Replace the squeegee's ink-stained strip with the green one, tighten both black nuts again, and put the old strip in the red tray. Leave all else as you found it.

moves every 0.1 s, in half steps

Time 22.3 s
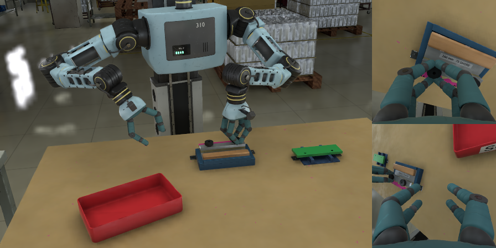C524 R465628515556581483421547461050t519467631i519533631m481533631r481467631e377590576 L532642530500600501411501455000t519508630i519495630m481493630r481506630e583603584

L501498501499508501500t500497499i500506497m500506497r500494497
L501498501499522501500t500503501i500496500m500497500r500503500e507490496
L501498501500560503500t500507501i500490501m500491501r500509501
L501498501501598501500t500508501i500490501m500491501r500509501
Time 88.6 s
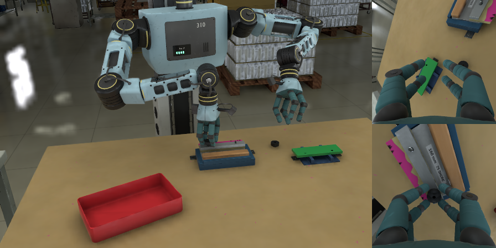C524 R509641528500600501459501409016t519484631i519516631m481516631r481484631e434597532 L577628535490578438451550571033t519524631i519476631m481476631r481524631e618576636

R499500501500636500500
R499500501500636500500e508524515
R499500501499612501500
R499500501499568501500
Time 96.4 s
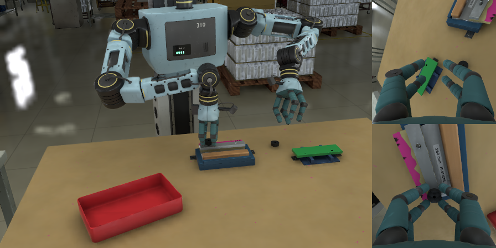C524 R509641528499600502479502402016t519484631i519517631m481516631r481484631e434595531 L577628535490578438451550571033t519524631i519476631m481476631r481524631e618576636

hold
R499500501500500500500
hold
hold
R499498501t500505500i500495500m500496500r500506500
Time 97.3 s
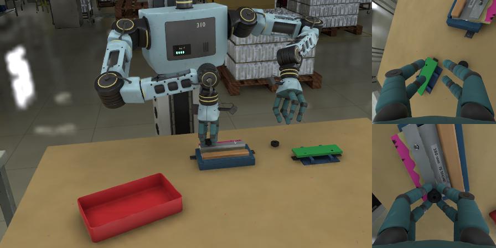C524 R510641528499600502480501402005t519490631i519511631m481512631r481489632e434595531 L577628535490578438451550571033t519524631i519476631m481476631r481524631e618576636

R497498500500472500500t500505500i500495500m500501500r500507499
R499498501499440499500t500504500i500495500m500501500r500502499
R499498501500406497500t500502499i500496498m500495498r500505498
R499500501500380497500t500504497i500491495m500489496r500510495
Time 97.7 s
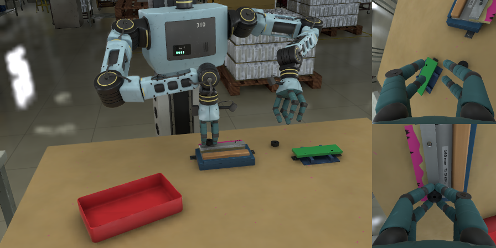C524 R510641528499600501511501401000t519494631i519509632m481512631r481491632e434593530 L577628535490578438451550571033t519524631i519476631m481476631r481524631e618576636

R497500503501372499500t500507496i500487493m500486494r500514493
R499498501501370499500m500487494
R499498501501370499500m500488495r500513494e499474490
R499498501501370499500m500488495
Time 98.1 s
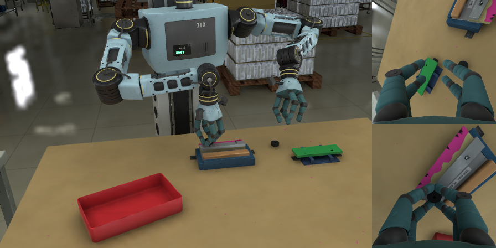C524 R509641528500600501578501438000t519494630i519507630m481509630r481493631e433590529 L577628535490578438451550571033t519524631i519476631m481476631r481524631e618576636

R499498501500370497500
R499500501500370497500
R499498501500370497500
R497498503500370500500
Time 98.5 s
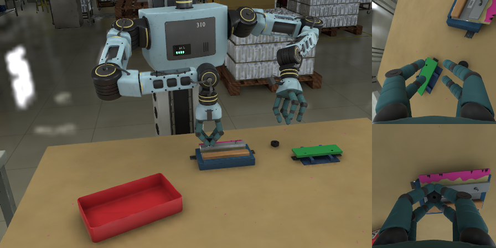C524 R509641528500600501599500512000t519494630i519507630m481508630r481493631e433587528 L577628535490578438451550571033t519524631i519476631m481476631r481524631e618576636

R499498501500370500500
R499500501500370500500e502480493
R499500501500372497500
R499498501501372499500
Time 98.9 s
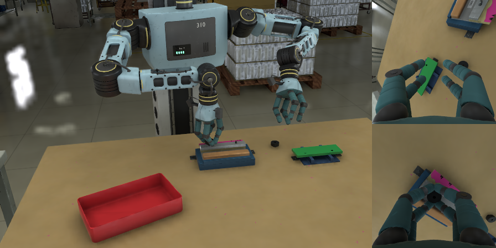C524 R509641528500600501561499579000t519494630i519507630m481508630r481493631e433583527 L577628535490578438451550571033t519524631i519476631m481476631r481524631e618576636

R499498501501370499500
R499498501501370499500
R499498501500370497500
R499498501500370497500e502482496
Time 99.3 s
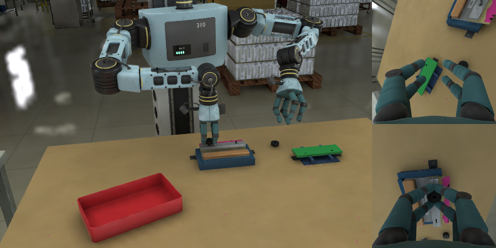C524 R510641528500600502487498599000t519494630i519507630m481508630r481493631e433581526 L577628535490578438451550571033t519524631i519476631m481476631r481524631e618576636

R497498503500370497500
R497498503499370499500
R499500501500370497500
R499500501500370497500
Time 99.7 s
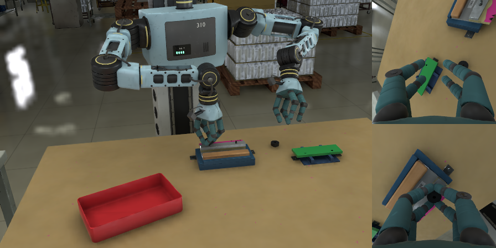C524 R510641528500600502420499560000t519494630i519507630m481508630r481493631e433579525 L577628535490578438451550571033t519524631i519476631m481476631r481524631e618576636

R499498501501378499500
R497494503500414500500
R497492503
hold
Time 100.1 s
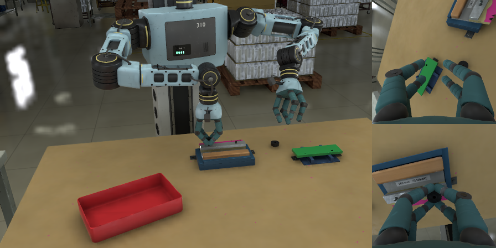C524 R510640528499600502400499508000t519494630i519507630m481508630r481493630e434577525 L577628535490578438451550571033t519524631i519476631m481476631r481524631e618576636

R497496500
hold
hold
hold
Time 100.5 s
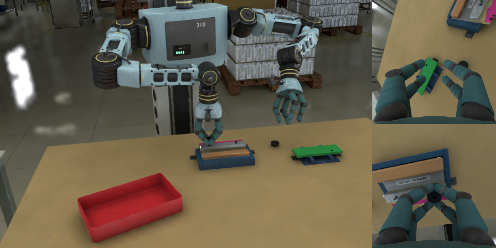C524 R509640528499600502400499507000t519494630i519507630m481508630r481493630e434577525 L577628535490578438451550571033t519524631i519476631m481476631r481524631e618576636

R497488503
R495478507500502500500
R485472522499512499500e486486499
R474474540499524499500e479486500 L493498501501500499500
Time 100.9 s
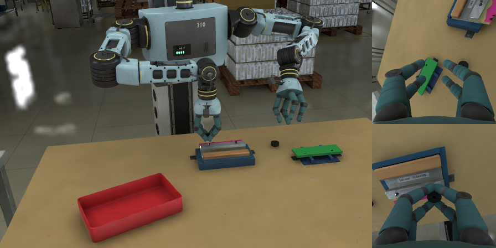C524 R508636530500600501401499511000t519494630i519507630m481508630r481493630e433576525 L577628535490578438451550571033t519524631i519476631m481476631r481524631e618576636

R462482559499534499500 L468498497509504495500
R456490570500540500500 L437498493517510490500
R452498576500542500500 L404498487529514484500e482558384
R451504577500544500500 L385500486535518482500
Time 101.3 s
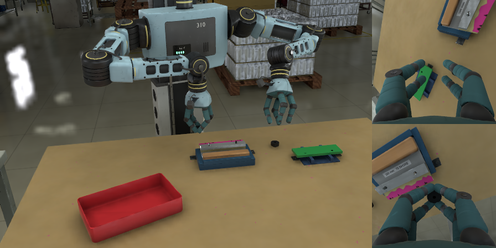C524 R501635542501600500406500534000t519494630i519507630m481508630r481493630e427575526 L566629534491585448458544580033t519524631i519476631m481476631r481524631e617583626

R453518573501544501500 L375500484539520481500
R457536566501544501500 L370500485539522483500
R468558551501542501500 L370502485540522485500
R480572534500540500500 L372508487542522486500
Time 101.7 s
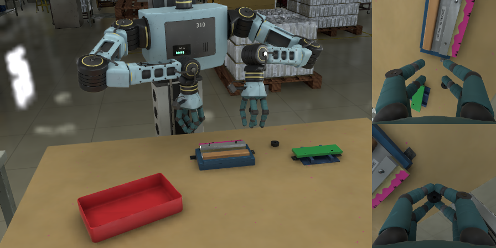C524 R494642552500600500418500558000t519494630i519507630m481508630r481493630e422579527 L543629531495596472473526593033t519524631i519476631m481476631r481524631e606591598

R488572522500534500500 L376518486540522488500
R491564514500526500500 L382528486539522489500
R494546508499516499500 L401536490533520492500
R497528506 L427538494526516496500
